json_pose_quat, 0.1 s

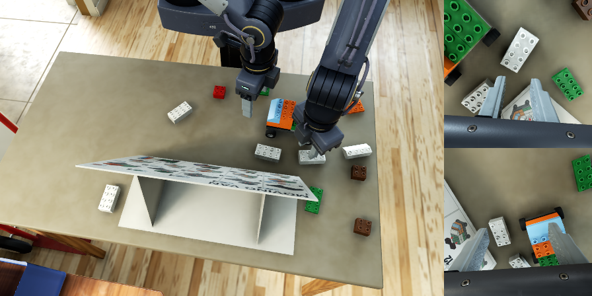R 440 27 150, 0 0 -100, -88 47 0, 72. L 539 149 87, 0 0 -100, 89 46 0, 30. Base. Camera 895 -20 773, -47 -5 -88, 0 100 -5
{"right": {"position": [0.440, 0.027, 0.150], "rotation": [0.002, -0.515, 0.857, -0.001], "gripper": 0.072}, "left": {"position": [0.539, 0.149, 0.087], "rotation": [0.000, 0.520, 0.854, 0.002], "gripper": 0.030}, "base": [0.000, 0.000, 0.000]}

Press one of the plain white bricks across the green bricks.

{"right": {"position": [0.464, -0.037, 0.149], "rotation": [0.001, -0.411, 0.912, -0.001]}, "left": {"position": [0.529, 0.119, 0.082], "rotation": [0.000, 0.627, 0.779, 0.001]}}
